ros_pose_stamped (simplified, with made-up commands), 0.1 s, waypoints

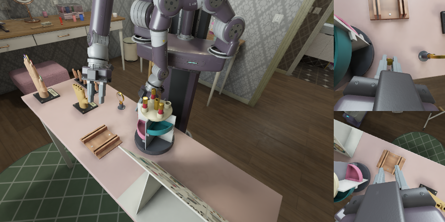R 431 -260 204, 50 8 -86, 16 -99 0, 31. L 290 -137 66, 38 -33 -86, -65 -76 0, 17. Base. Camera 871 96 618, -74 -12 -66, -24 97 9
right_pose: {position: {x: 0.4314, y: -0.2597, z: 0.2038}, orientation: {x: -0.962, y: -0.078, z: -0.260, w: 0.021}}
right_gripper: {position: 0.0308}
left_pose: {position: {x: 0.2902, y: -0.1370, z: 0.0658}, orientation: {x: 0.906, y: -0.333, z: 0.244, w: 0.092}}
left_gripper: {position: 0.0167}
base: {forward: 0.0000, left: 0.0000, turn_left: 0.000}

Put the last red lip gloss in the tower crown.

right_pose: {position: {x: 0.4306, y: -0.2596, z: 0.2039}, orientation: {x: -0.961, y: -0.084, z: -0.261, w: 0.023}}
left_pose: {position: {x: 0.3019, y: -0.1348, z: 0.1450}, orientation: {x: 0.906, y: -0.339, z: 0.219, w: 0.127}}
left_gripper: {position: 0.0002}
base: {forward: 0.0002, left: 0.0000, turn_left: 0.001}
